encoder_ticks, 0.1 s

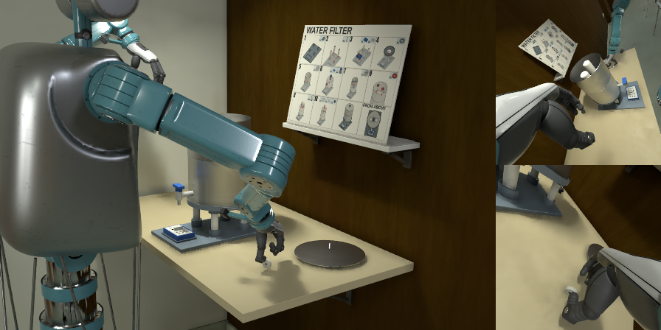R joints 69 30 -107 89 -158 43 -105, 500 -101 19, 0 0 -100, 93 36 0, 25, tips 16 19 106, 16 75 108, 6 44 74. L joints 104 87 -71 87 116 -90 -43, 410 479 436, 0 0 -100, -64 76 0, 47, tips 16 -16 124, 24 -78 125, 6 -78 125. Torso joints 315. Base. Camera -333 -1284 618, 53 82 -23, 84 -54 1
2836,2388,833,3063,246,2538,856,25,16,19,106,16,75,108,6,44,74,3227,3038,1245,3041,3372,1021,1556,47,16,-16,124,24,-78,125,6,-78,125,315,0,0,2048

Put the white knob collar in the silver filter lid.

2823,2379,833,3043,236,2527,860,25,16,19,106,16,75,107,6,44,73,3227,3038,1245,3041,3372,1021,1555,47,16,-16,124,24,-77,125,6,-79,125,315,0,0,2048
